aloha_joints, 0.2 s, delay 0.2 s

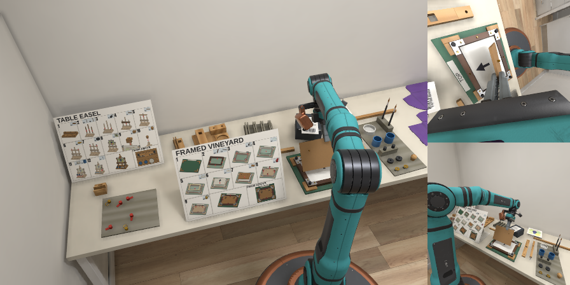R joints 15 -2 107 -10 105 -101, 494 -149 943, -53 -3 -85, -84 7 53, 4. Base. Camera -475 451 2008, 70 -10 -70, -20 -98 -6
[0.253, -0.030, 1.869, -0.167, 1.839, -1.761, 0.04, 0.000, 0.000, 0.000]

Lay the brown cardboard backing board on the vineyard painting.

[0.266, -0.031, 1.912, -0.247, 1.823, -1.891, 0.00, 0.000, 0.000, 0.000]
